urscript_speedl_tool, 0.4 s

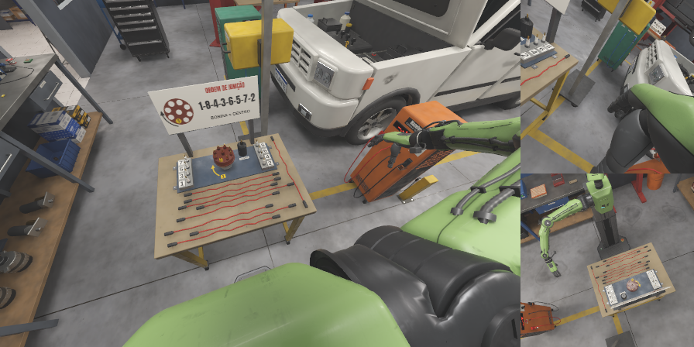R 500 554 469, 0 100 0, -31 0 95, 96, tips 15 -12 123, 21 106 124, 4 106 125, -13 107 122. Base. Head -18 56. Camera 850, 0 83 56, 100 0 0

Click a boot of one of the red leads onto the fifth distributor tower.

speedl(in_tool([0.000, 0.000, 0.000, 0.00, 0.00, 0.00]), a=5)
rq_move(66)
set_thumb([0.000, 0.000, 0.000])
set_index([-0.012, 0.000, 0.000])
set_middle([0.006, -0.141, -0.122])
set_ring([0.005, -0.161, -0.124])
set_base([0.000, 0.000, 0.000])
set_head([0.00, 0.00])
